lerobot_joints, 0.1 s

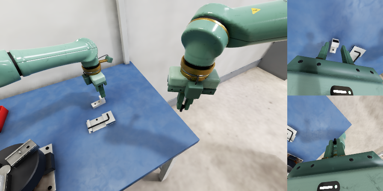R joints 125 32 -111 118 -97 89 -122, 396 -114 200, 0 0 -100, -10 -100 0, 11. L joints 93 30 -99 73 118 -94 18, 576 205 68, 0 0 -100, -79 -61 0, 39. Torso joints 334. Base. Camera 147 1 510, 68 1 -74, 1 -100 0
{"right_j1.pos": 125.0, "right_j2.pos": 31.9, "right_j3.pos": -111.2, "right_j4.pos": 117.9, "right_j5.pos": -97.2, "right_j6.pos": 89.2, "right_j7.pos": -121.7, "right_grip.pos": 10, "left_j1.pos": 93.4, "left_j2.pos": 30.5, "left_j3.pos": -98.7, "left_j4.pos": 72.7, "left_j5.pos": 118.5, "left_j6.pos": -94.2, "left_j7.pos": 18.4, "left_grip.pos": 36, "t1.pos": 334.4, "forward.pos": 0.0, "left.pos": 0.0, "turn_left.pos": 0.0}

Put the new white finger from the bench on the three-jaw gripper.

{"right_j1.pos": 125.0, "right_j2.pos": 31.9, "right_j3.pos": -111.2, "right_j4.pos": 117.9, "right_j5.pos": -97.2, "right_j6.pos": 89.2, "right_j7.pos": -121.7, "right_grip.pos": 0, "left_j1.pos": 92.5, "left_j2.pos": 30.7, "left_j3.pos": -98.8, "left_j4.pos": 73.0, "left_j5.pos": 117.5, "left_j6.pos": -93.3, "left_j7.pos": 18.2, "left_grip.pos": 36, "t1.pos": 334.4, "forward.pos": 0.1, "left.pos": -0.3, "turn_left.pos": 0.0}
